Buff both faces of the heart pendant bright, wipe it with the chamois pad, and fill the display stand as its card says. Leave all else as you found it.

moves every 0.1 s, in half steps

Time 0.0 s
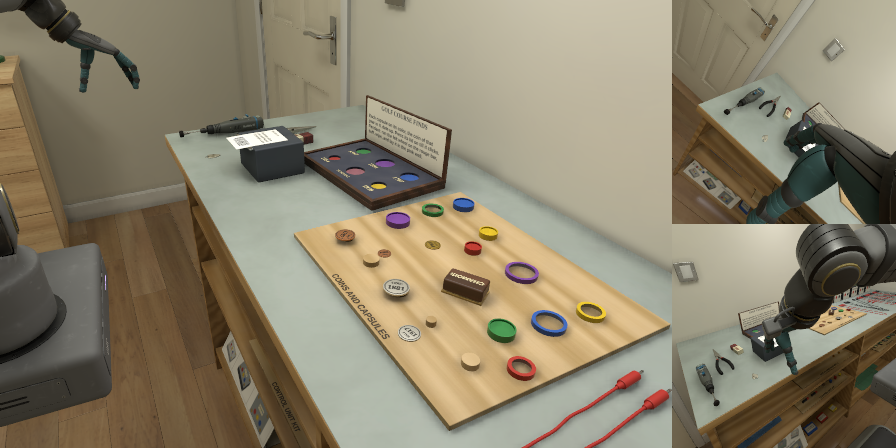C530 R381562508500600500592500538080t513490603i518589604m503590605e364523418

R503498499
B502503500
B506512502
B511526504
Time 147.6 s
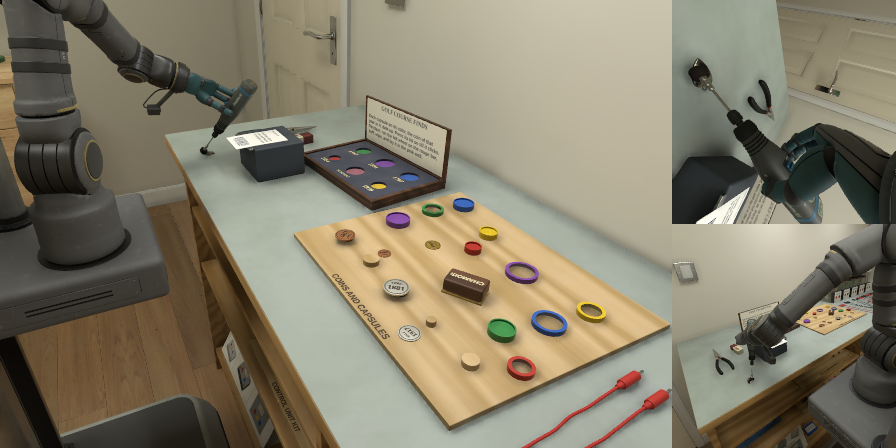C530 R440580526581552474528504596029t513518605i519560605m504560605e389508447

R504498500
hold
R507500499
hold
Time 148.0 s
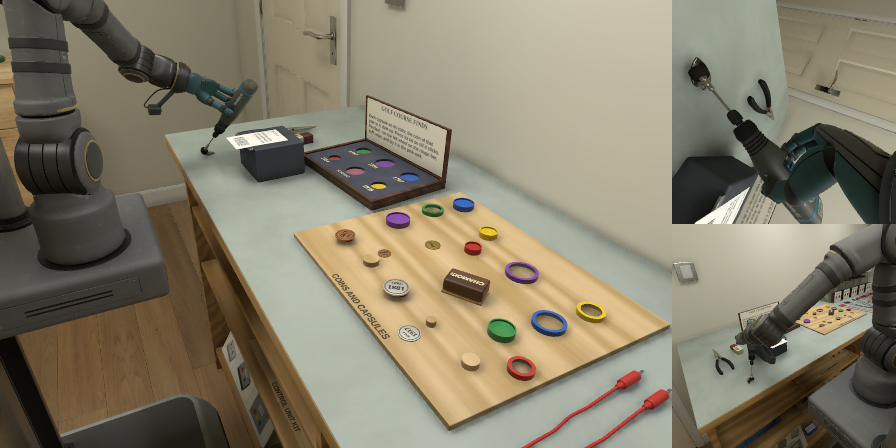C530 R440580526581552474528504596029t513518605i519560605m504560605e389508447

R506498497
R506498497
hold
hold
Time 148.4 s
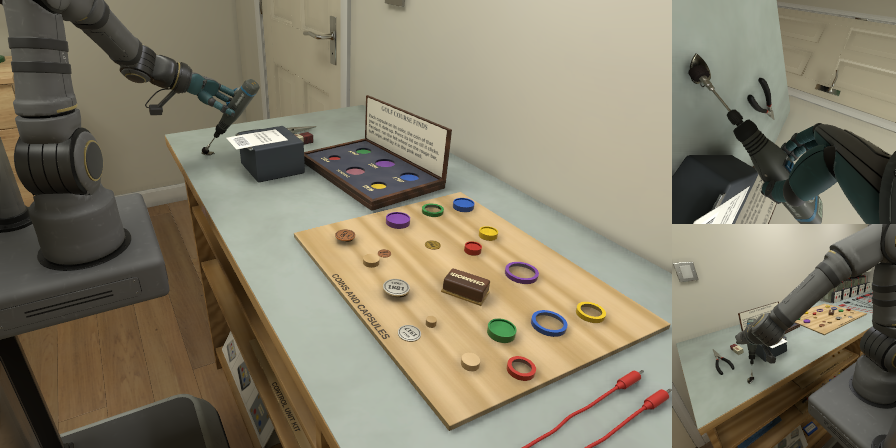C530 R441580526581552474528504596029t513518605i519560605m504560605e389508447

hold
hold
R500498500
R498498499499500497500
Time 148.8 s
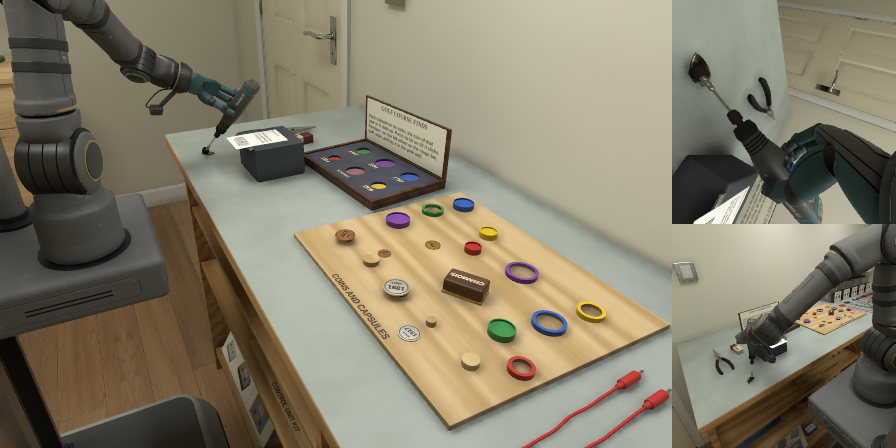C530 R441580526581552474528504596029t513518605i519560605m504560605e389508447

hold
R496498500
R497498501500500500500
R497500501
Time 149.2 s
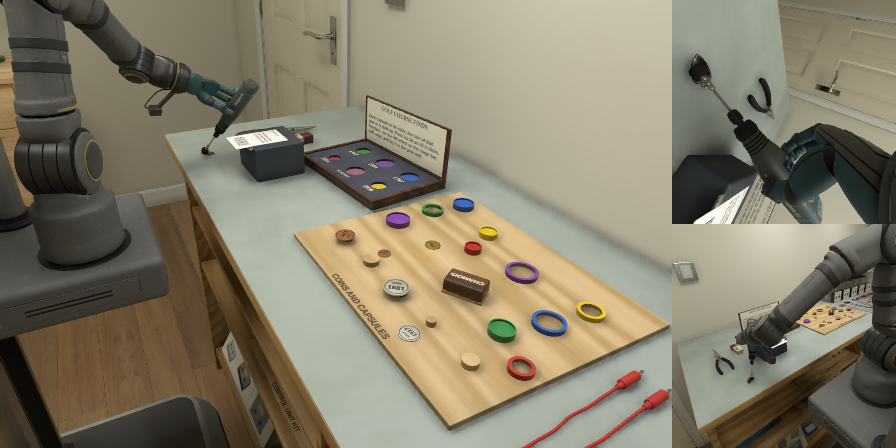C530 R440580526582551474528504596029t513518605i519560605m504560605e389508448

R498500499
hold
hold
hold
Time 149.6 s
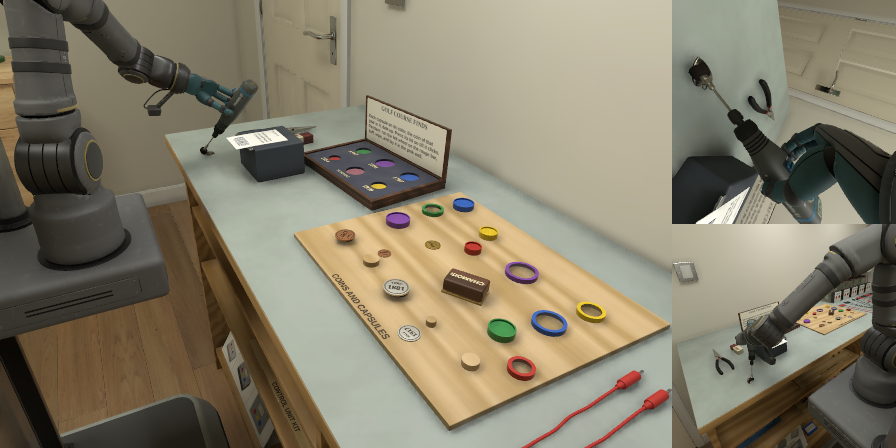C530 R440580526582552474528504596029t513518605i519560605m504560605e389508448

R503498499
R505498498
hold
R506498497
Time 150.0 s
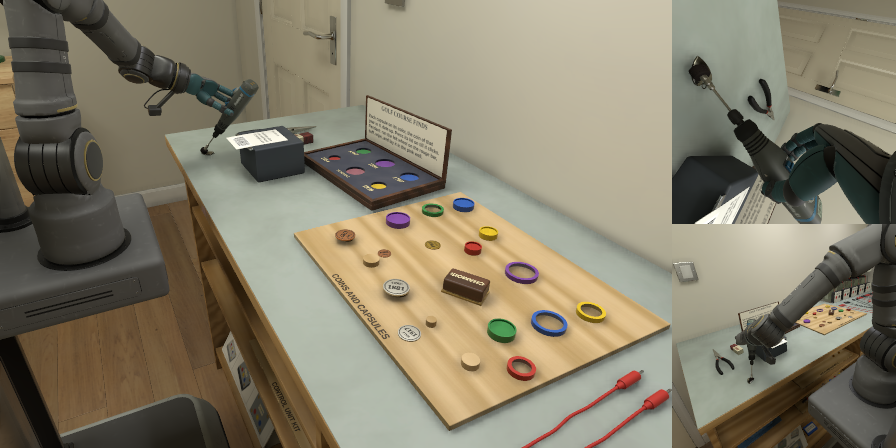C530 R440580526582552474528504596029t513518605i519560605m504560605e389508448

R505498498
R505498498
R505498498
hold
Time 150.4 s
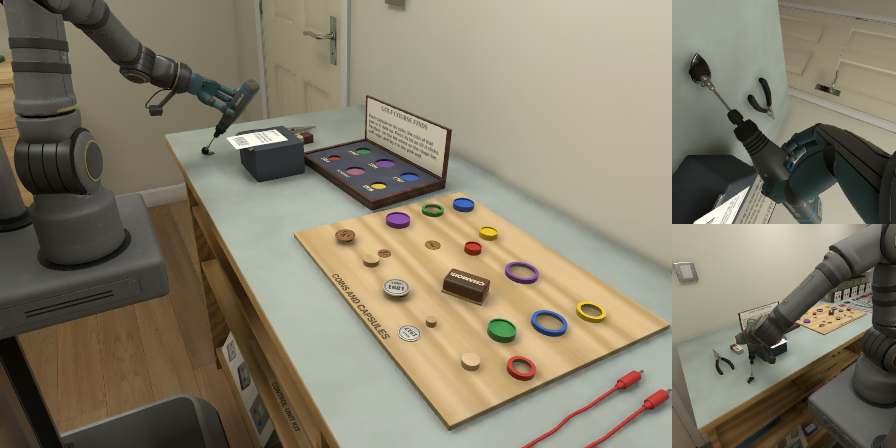C530 R441580526582552474528504596029t513518605i519560605m504560605e389508448

hold
R501498498
hold
R498498499
